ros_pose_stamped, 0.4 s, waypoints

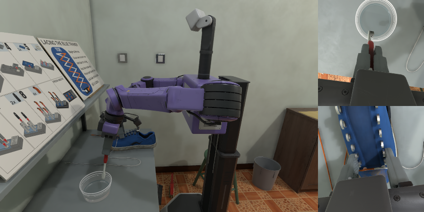R 498 -35 84, -17 -2 -98, -10 100 0, 47. L 488 328 207, 25 4 -97, 5 -100 -3, 9. Base. Camera 321 885 567, -4 -95 -31, -100 4 2
right_pose: {position: {x: 0.4983, y: -0.0353, z: 0.0835}, orientation: {x: 0.049, y: -0.995, z: 0.004, w: 0.088}}
right_gripper: {position: 0.0475}
left_pose: {position: {x: 0.4882, y: 0.3284, z: 0.2075}, orientation: {x: -0.992, y: -0.021, z: -0.125, w: 0.017}}
left_gripper: {position: 0.0091}
base: {forward: 0.0000, left: 0.0000, turn_left: 0.000}

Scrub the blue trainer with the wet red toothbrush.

right_pose: {position: {x: 0.4977, y: -0.0346, z: 0.0784}, orientation: {x: 0.049, y: -0.995, z: 0.004, w: 0.089}}
right_gripper: {position: 0.0371}
left_pose: {position: {x: 0.5253, y: 0.3307, z: 0.1504}, orientation: {x: -0.991, y: -0.020, z: -0.129, w: 0.016}}
left_gripper: {position: 0.0000}
